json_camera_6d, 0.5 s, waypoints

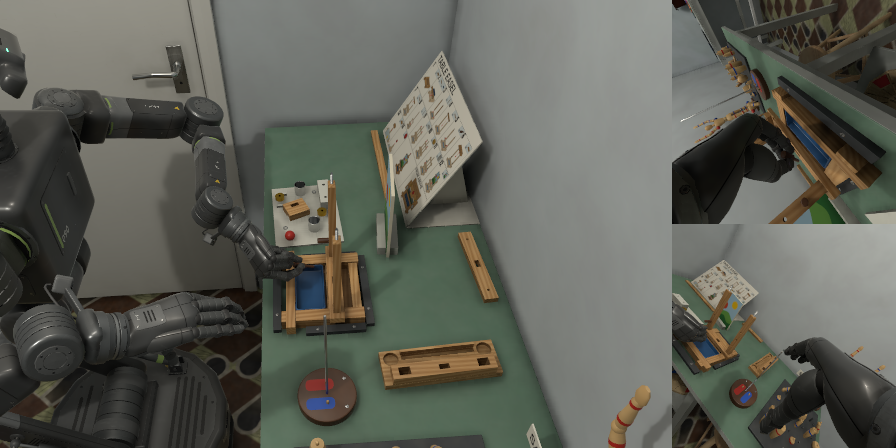R -198 166 839, 37 50 79, 79 -61 1, 96, tips 15 -12 123, 21 106 124, 4 106 125, -13 107 122, -28 104 102. L -87 90 1246, 87 14 47, -13 -86 49, 3, tips 14 -38 125, 24 -56 126, 6 -55 125, -10 -42 57, -22 -42 52. Base. Camera 1021, 0 -71 -71
{"right": {"position": [-0.198, 0.166, 0.839], "rotation": [-0.484, -0.620, 0.618, 0.794, -0.608, 0.012], "gripper": 0.096, "thumb": [0.015, -0.012, 0.123], "index": [0.021, 0.106, 0.124], "middle": [0.004, 0.106, 0.125], "ring": [-0.013, 0.107, 0.122], "little": [-0.028, 0.104, 0.102]}, "left": {"position": [-0.087, 0.090, 1.246], "rotation": [-0.472, 0.490, 0.733, -0.130, -0.861, 0.492], "gripper": 0.003, "thumb": [0.014, -0.038, 0.125], "index": [0.024, -0.056, 0.126], "middle": [0.006, -0.055, 0.125], "ring": [-0.010, -0.042, 0.057], "little": [-0.022, -0.042, 0.052]}, "base": [0.000, 0.000, 0.000]}

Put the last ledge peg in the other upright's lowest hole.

{"right": {"position": [-0.198, 0.166, 0.839], "rotation": [-0.484, -0.619, 0.618, 0.794, -0.608, 0.012], "gripper": 0.096, "thumb": [0.015, -0.012, 0.123], "index": [0.021, 0.106, 0.124], "middle": [0.004, 0.106, 0.125], "ring": [-0.013, 0.107, 0.122], "little": [-0.028, 0.104, 0.102]}, "left": {"position": [-0.078, 0.134, 1.190], "rotation": [-0.173, 0.340, 0.924, -0.019, -0.939, 0.342], "gripper": 0.000, "thumb": [0.017, -0.046, 0.122], "index": [0.022, -0.048, 0.123], "middle": [0.006, -0.053, 0.124], "ring": [-0.011, -0.043, 0.056], "little": [-0.022, -0.041, 0.052]}, "base": [0.000, 0.000, 0.000]}
